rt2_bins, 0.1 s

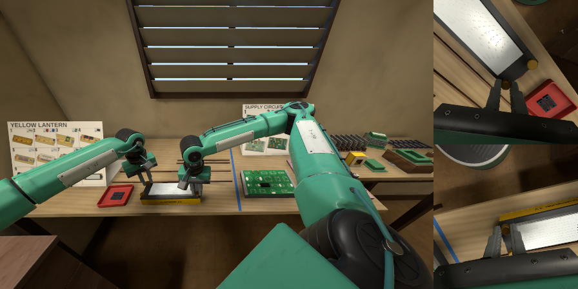R 465 -216 70, 0 0 -100, 64 77 0, 17. L 641 -74 70, 0 -1 -100, -3 100 -1, 17. Base. Camera 126 -55 547, 66 -50 -56, -61 -80 0

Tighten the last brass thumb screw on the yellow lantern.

0 128 128 128 128 128 82 226 128 128 128 128 127 83 225 128 128 128
